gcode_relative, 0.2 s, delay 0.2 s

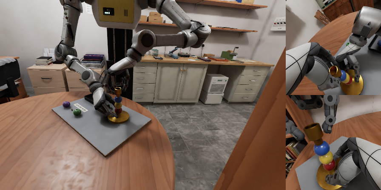R 539 46 43, 8 74 -66, 99 -13 -3, 27, tips 14 20 134, 17 80 136, 7 47 79, -11 44 70. L 538 54 162, -2 0 -100, -42 91 1, 35, tips 14 -25 134, 26 -76 135, 7 -76 135, -11 -43 71. Base. Camera 1071 120 392, -90 8 -43, 5 100 6

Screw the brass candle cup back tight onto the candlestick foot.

T1 G91 G1 X0.1 Y-0.4 Z-0.1 A0.0 B0.0 C0.0 S25.8
T2 G91 G1 X0.2 Y-0.3 Z0.2 A-0.2 B0.2 C22.4 S35.8
